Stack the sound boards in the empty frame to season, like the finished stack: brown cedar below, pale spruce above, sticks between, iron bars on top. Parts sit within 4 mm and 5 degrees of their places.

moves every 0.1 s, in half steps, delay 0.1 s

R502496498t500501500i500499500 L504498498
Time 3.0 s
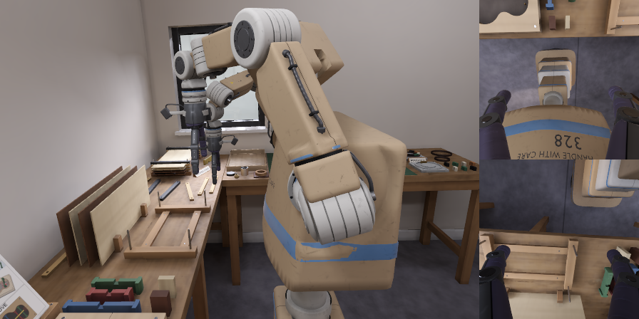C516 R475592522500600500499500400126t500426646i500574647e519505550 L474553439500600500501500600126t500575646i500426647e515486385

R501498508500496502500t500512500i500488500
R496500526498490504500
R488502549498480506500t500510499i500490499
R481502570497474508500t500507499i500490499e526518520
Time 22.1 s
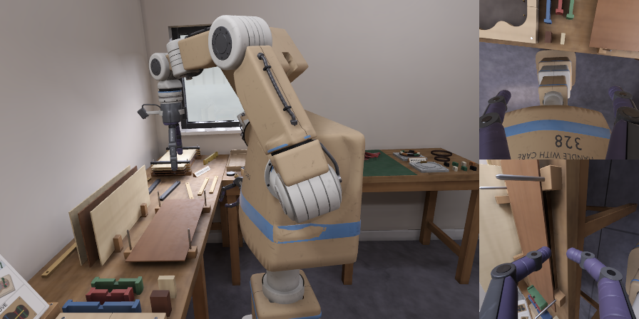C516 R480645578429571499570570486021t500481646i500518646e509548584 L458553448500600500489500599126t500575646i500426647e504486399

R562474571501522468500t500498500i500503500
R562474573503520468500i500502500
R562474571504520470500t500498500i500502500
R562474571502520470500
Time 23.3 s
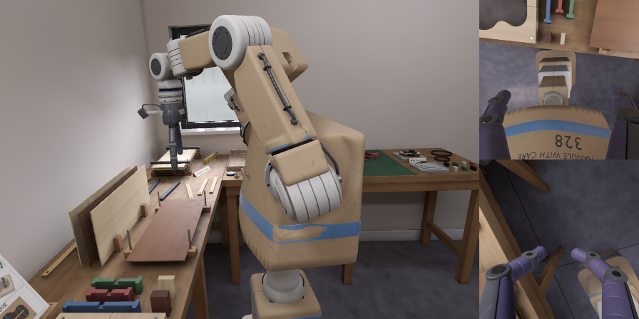C516 R518632623491598519587517453033t500475646i500525647e498526579 L458553448500600500489500599126t500575646i500426647e504486398

R557476568504520470500t500498500i500502500
R548480554502516476500t500499500
R537486541503512482500
R520490521501506490500
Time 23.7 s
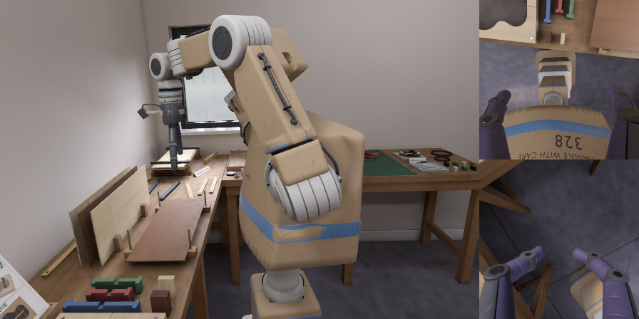C516 R528628637512597520582502443037t500473646i500526647e498528579 L458553448500600500489500599126t500575646i500426647e504486398

hold
hold
R502498496
hold
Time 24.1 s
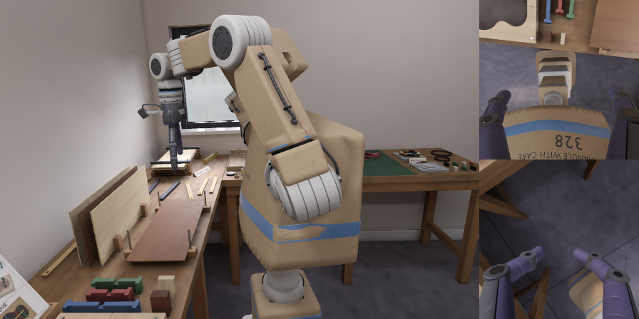C516 R530627639516597521581499441037t500473646i500527647e498529580 L458553448500600500489500599126t500575646i500426647e505486398

B498497503
B495493509
B492487516
B489482523
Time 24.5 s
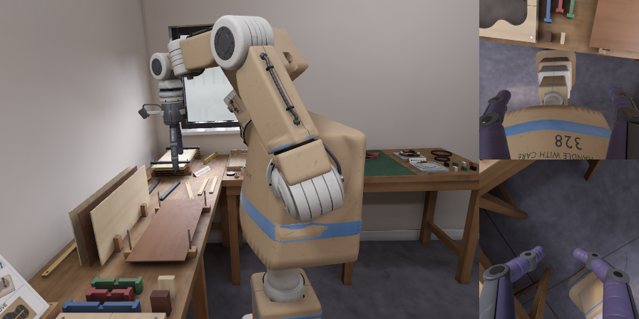C516 R528627640515597521582500443037t500473646i500527647e498530581 L459553448500600500487500599126t500575646i500426647e506486400

B486477529
B483472535
B481467541
B479465544
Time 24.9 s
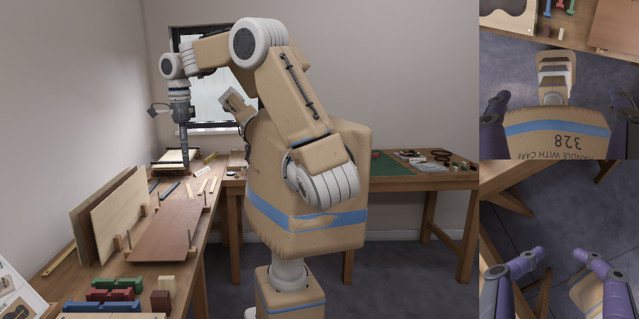C516 R515628651513597522587500450037t500473646i500527647e491530588 L463553453500600500479500598126t500575646i500426647e514486408

R502496498 B477461548
B476459550
B476458552
B475457554
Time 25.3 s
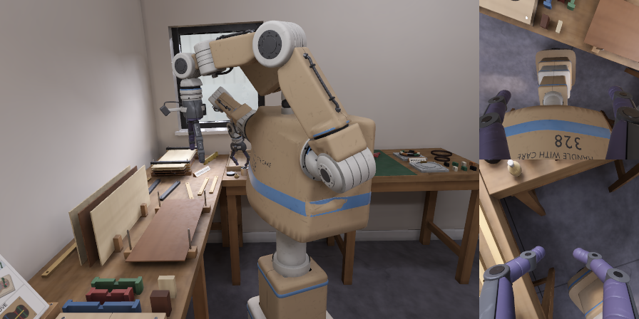C516 R493628664510597524593500463037t500473646i500527647e479530598 L470553461500600500465500594126t500575646i500426647e525486423

B475456554
B476458552
B477459551
B478461548
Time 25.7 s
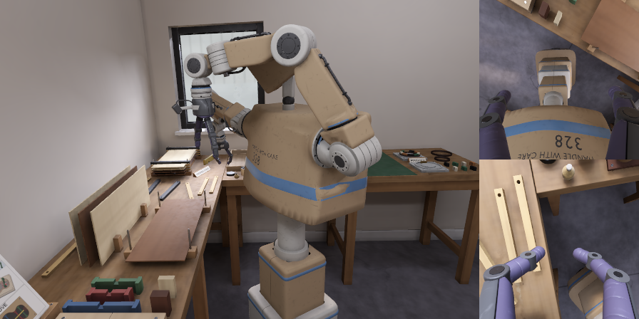C516 R464628676506597525598499479037t500473646i500527647e459529609 L476553472500600500450500587126t500575646i500426647e538486446

B479464544
B481468540
B484473534
B486477529
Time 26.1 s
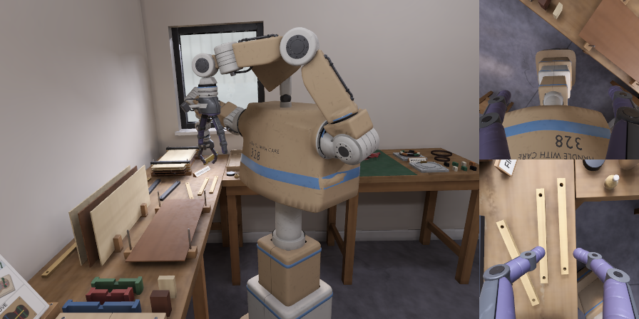C516 R446628681503597526599499489037t500473646i500527647e449529614 L478553480500600500441500581126t500575646i500426647e543486458

B489482522
B492488516
B496494508
hold
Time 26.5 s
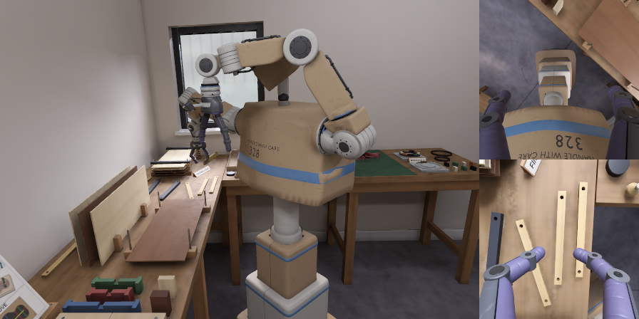C516 R435628683502597526600499495037t500473646i500527647e441529616 L480553484500600500436500577126t500575646i500426647e546486467

hold
hold
hold
hold
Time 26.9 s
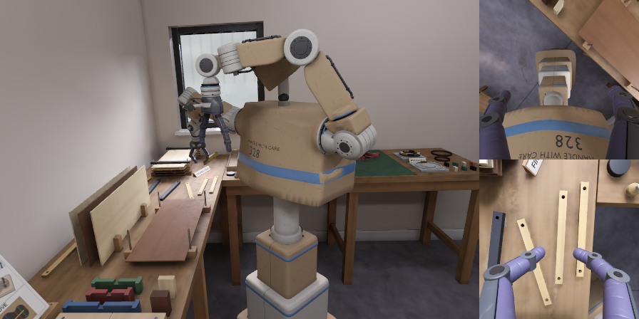C516 R435627683502597526600500495037t500473646i500527647e441529616 L480553483500600500436500577126t500575646i500426647e546486468

hold
hold
hold
R504514500
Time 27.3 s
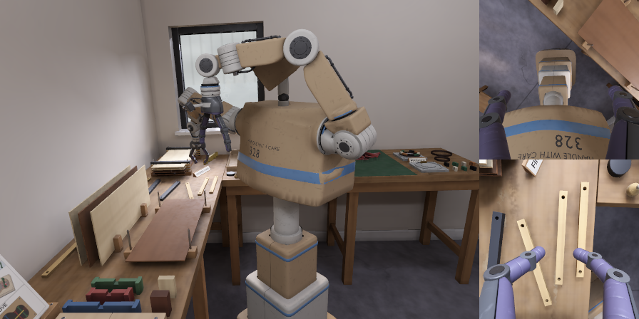C516 R435628683502597526600500495037t500473646i500527647e441529616 L480553484500600500436500577126t500575646i500426647e546486468

R506536500
R508560499
R508578499
R510588499500502502500
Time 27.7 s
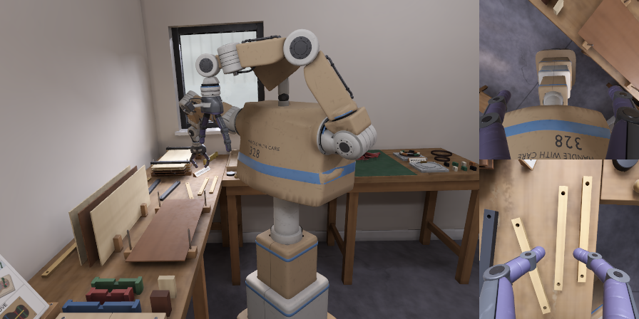C516 R435637683502597526600499495037t500473646i500527647e441534618 L480553484500600500436500577126t500575646i500426647e546486468

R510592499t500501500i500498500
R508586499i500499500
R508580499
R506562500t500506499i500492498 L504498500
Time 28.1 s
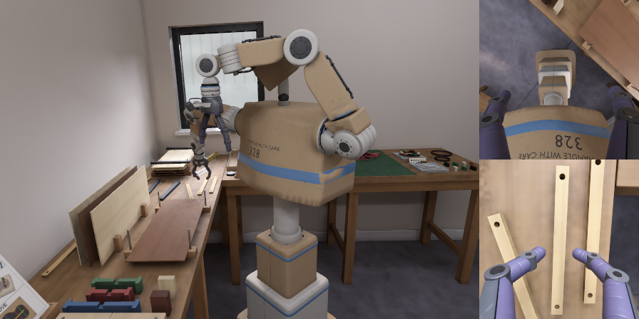C516 R436656683501597525600500495035t500474646i500526647e445546624 L480553484500600500436500577126t500575646i500426647e546486468

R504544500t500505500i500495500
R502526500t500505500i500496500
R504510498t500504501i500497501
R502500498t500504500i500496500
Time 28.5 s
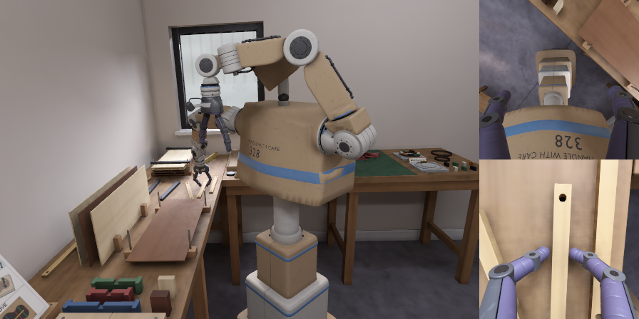C516 R437665683501597525600500495024t500480646i500521646e448555627 L480553484500600500436500577126t500575646i500426647e546486468

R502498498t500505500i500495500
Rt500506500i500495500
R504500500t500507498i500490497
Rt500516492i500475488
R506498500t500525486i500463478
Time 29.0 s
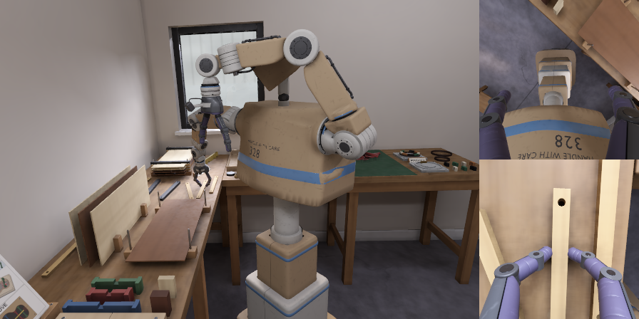C516 R436665683501597526600500495018t500483647i500518647e449556627 L480553484500600500436500577126t500575646i500426647e546486468

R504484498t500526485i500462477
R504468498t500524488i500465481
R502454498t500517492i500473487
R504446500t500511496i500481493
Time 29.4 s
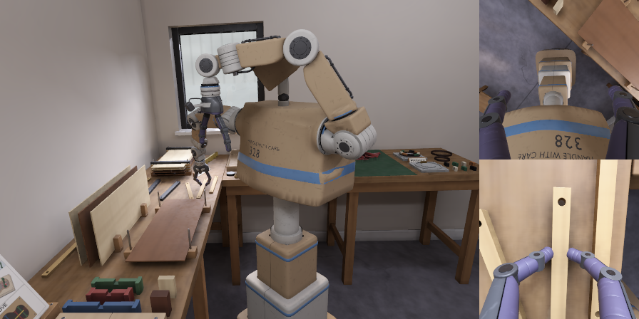C516 R437663683501597526600500495015t500485645i500517646e448553626 L480553484500600500436500577126t500575646i500426647e546486468

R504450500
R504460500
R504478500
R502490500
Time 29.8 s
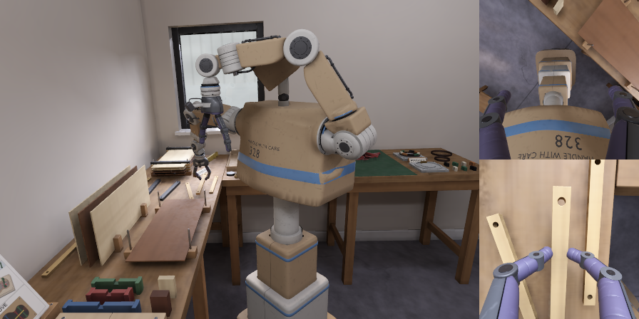C516 R437654683501597526600500495017t500484646i500517646e445546624 L480553484500600500436500577126t500575646i500426647e546486468

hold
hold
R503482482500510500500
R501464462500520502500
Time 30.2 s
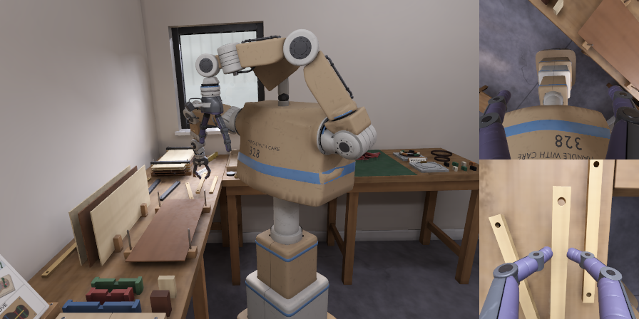C516 R437653683501597526600500495017t500484646i500517646e445546624 L480553484500600500436500577126t500575646i500426647e546486468

R499444440500532502500t500514494i500479491
R498434426500540502500t500517493i500475489
R497426416498546502500t500519491i500472486
R497426412498548502500t500522489i500468483
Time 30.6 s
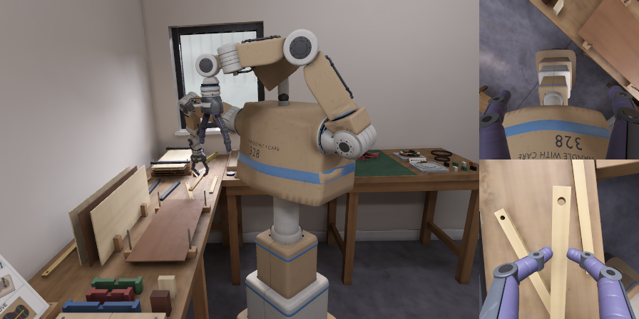C516 R436643672505596526597502474016t500484646i500517646e440532616 L480553484500600500436500577126t500575646i500426647e546486468

R499432406498552502500t500524488i500465480
R498446402498554504500t500526486i500462477
R496464396498558504500e498450452
R496478392496560502500e499464458
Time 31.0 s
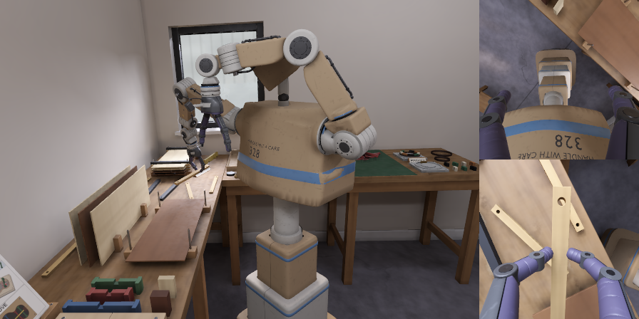C516 R435630653511597523581504442015t500485645i500517646e439516605 L480553484500600500436500577126t500575646i500426647e546486468

R498492392496560502500
R496500392498560504500
R498504394498558504500
R498506392498560504500
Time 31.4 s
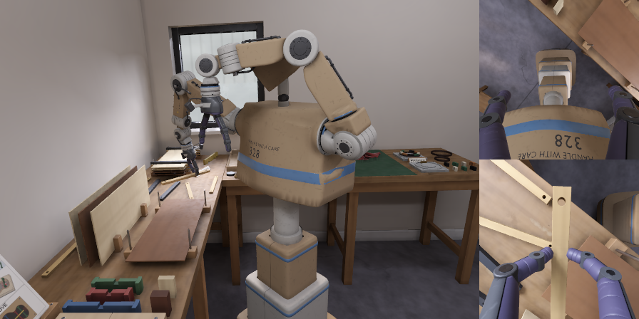C516 R434628631516597516550506414015t500485645i500517646e439509597 L480553484500600500436500577126t500575646i500426647e546486468

R498506396498558504500e495498488
R496508400498556504500e491502489
R498506420498546502500
R501504440498534502500e499506508
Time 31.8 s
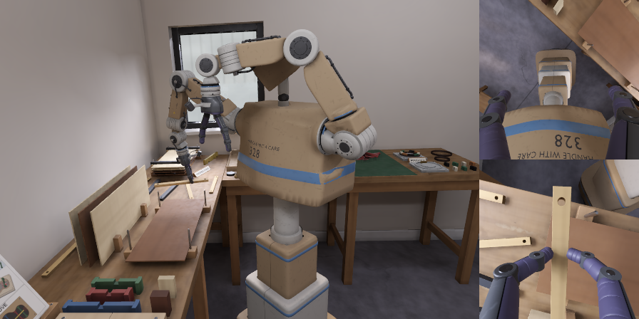C516 R433630609518598508511506401015t500485645i500517646e439507594 L480553484500600500436500577126t500575646i500426647e546486468

R501500468498518502500t500523489i500465480e503506512
Rt500517493i500472487
Rt500511496i500481492
hold
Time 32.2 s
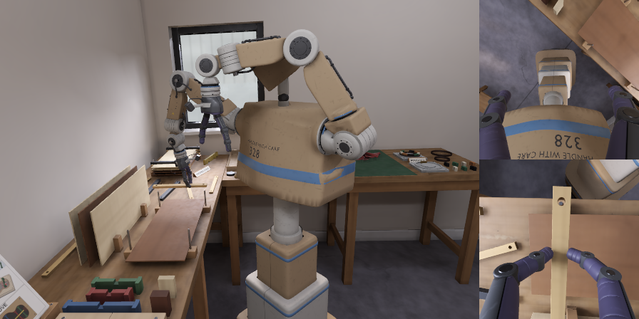C516 R433631601518598505495506400016t500485645i500517646e439508595 L480553484500600500436500577126t500575646i500426647e546486468

hold
hold
R508508499496500504500
R510518499492500507500
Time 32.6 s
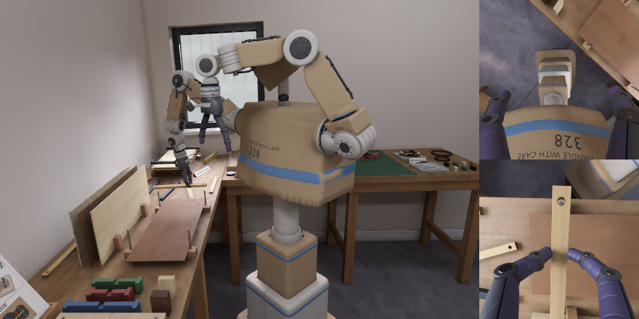C516 R433631601518598504496505400016t500484646i500517646e439508595 L480553484500600500436500577126t500575646i500426647e546486468

R508524501
R504522502496500502500
R502524500
R502528498
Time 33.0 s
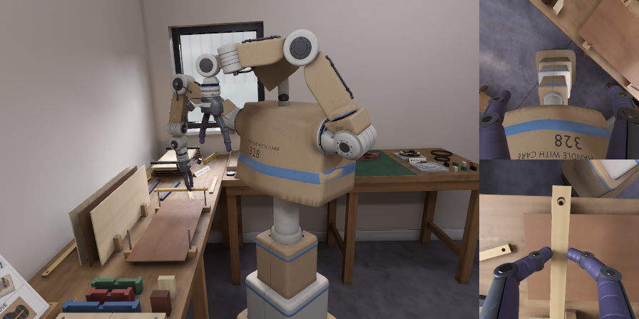C516 R434637601516599500495501400016t500484646i500517646e438511599 L480553484500600500436500577126t500575646i500426647e546486468

R502540500
R504550500
R504556500t500514494i500479491e479560514
R504558500t500517493i500476489
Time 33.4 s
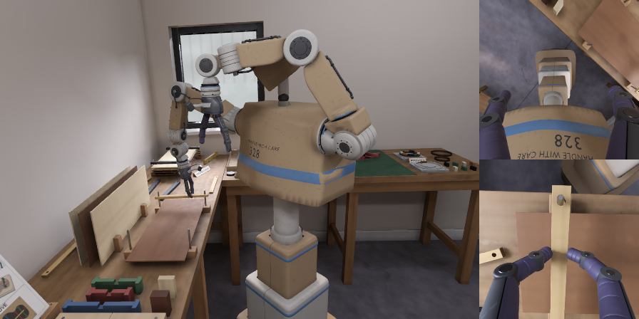C516 R434646601516599500496501400016t500484646i500517646e435520603 L480553484500600500436500577126t500575646i500426647e546486468

R502548500t500514494i500479491
R502534500t500516493i500476489
R502516500i500477490
R504504500t500512495i500481492
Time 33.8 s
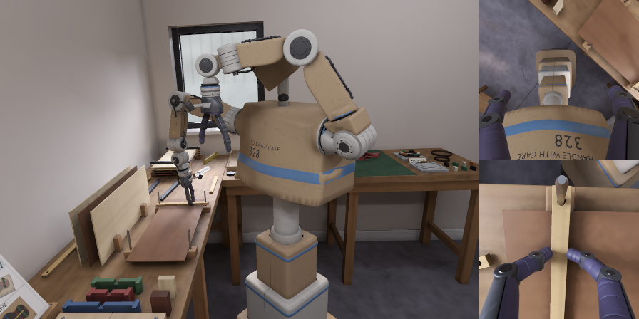C516 R434656601516599500495501400016t500484646i500517646e433530606 L480553484500600500436500577126t500575646i500426647e546486468

hold
hold
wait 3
R502496500
hold
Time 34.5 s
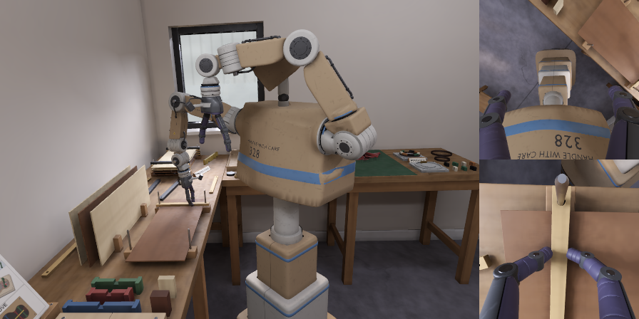C516 R434657601516599500495501400016t500484646i500517646e433531606 L480553484500600500436500577126t500575646i500426647e546486468

hold
hold
Rt500506498i500490497
Rt500499500i500499500
Rt500498500i500502500
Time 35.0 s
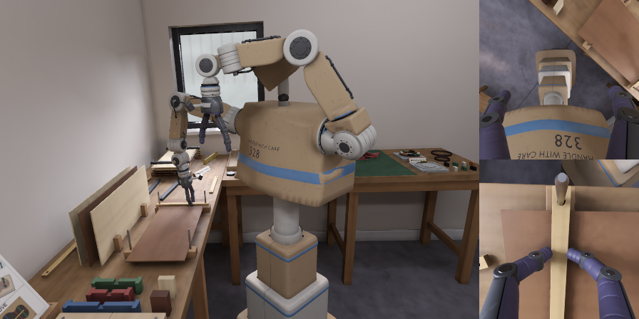C516 R433657601516599500495501400017t500483646i500517646e432531606 L480553484500600500436500577126t500575646i500426647e546486468

Rt500496500i500504500
R502498500t500493500i500508500
Rt500493500
Rt500496500
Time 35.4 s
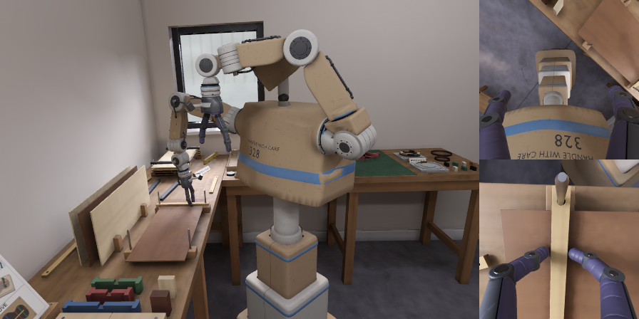C516 R433657601516599500495501400028t500477646i500522646e432531606 L480553484500600500436500577126t500575646i500426647e546486468

Ri500504501
R502486500
R502464502i500504501
R501448514502508502500i500501500
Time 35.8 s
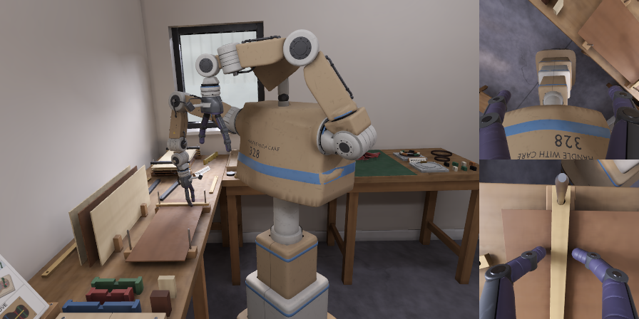C516 R433655601515599500495501400035t500474646i500526647e433531606 L480553484500600500436500577126t500575646i500426647e546486468

R495444539502522502500i500499500
R489458565502536504500
R483482590504548506500
R480498602504556506500e517514533
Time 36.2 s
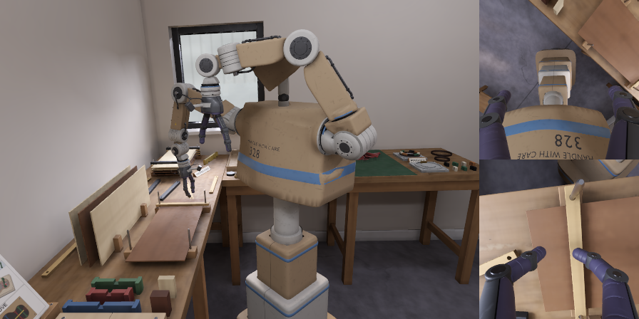C516 R431646610513599499477502403035t500474646i500526647e437521606 L480553483500600500436500577126t500575646i500426647e546486468

R478502602504556506500
R478502602505556508500t500499500
R480504602505558508500i500501500
R480504604507558508500
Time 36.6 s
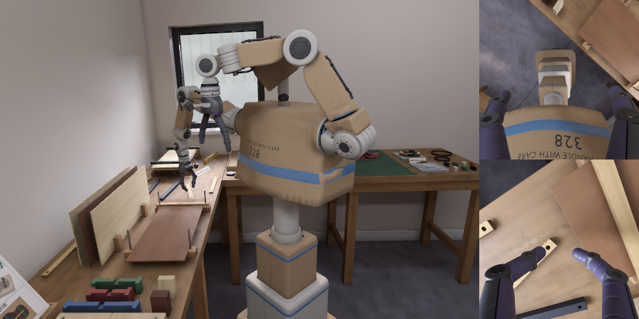C516 R426647632509600498440503420035t500474646i500525647e440525613 L479553484500600500436500577126t500575646i500426647e546486468

R480502602507556508500
R480502600505556508500
R480502598505556508500
R482502584504548506500
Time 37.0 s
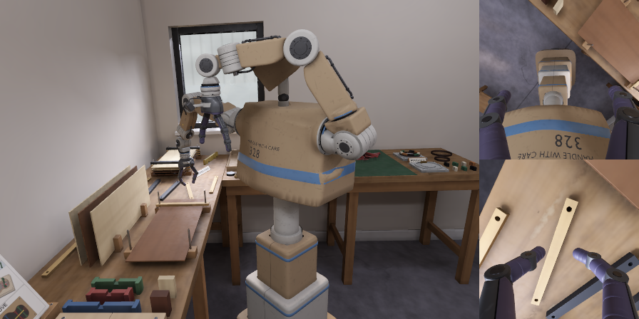C516 R421648653503600498413502451036t500473646i500526647e444533621 L480553484500600500436500577126t500575646i500426647e546486468

R487500565504536506500
R493500543504524506500
R497498518
R502496504
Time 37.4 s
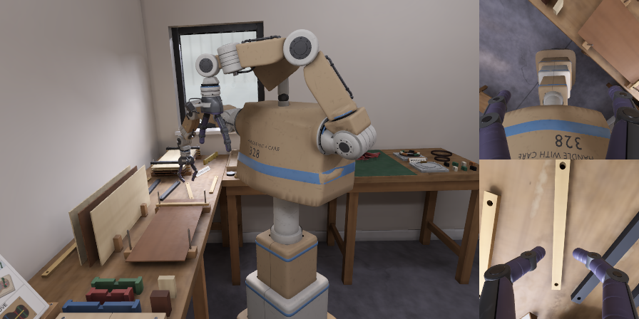C516 R418649665500600500404500473036t500473646i500526647e447543625 L480553484500600500436500577126t500575646i500426647e546486468

hold
hold
R504514498500500500500
R504532498t500501500i500499500
R504550498
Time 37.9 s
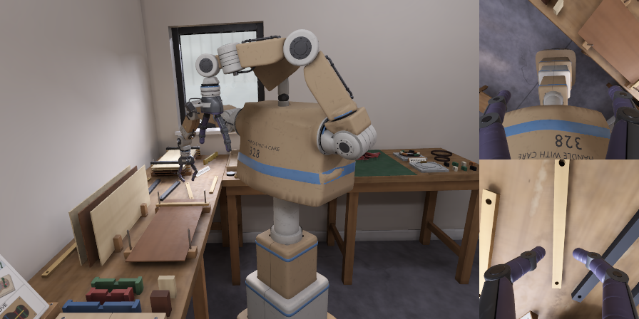C516 R418650666500600500404500473036t500473646i500526647e447544625 L480553484500600500436500577126t500575646i500426647e546486468

R504556500i500498499
R504550498t500505499i500493498
R504538498t500505500i500495500
R504524498t500505500i500496501
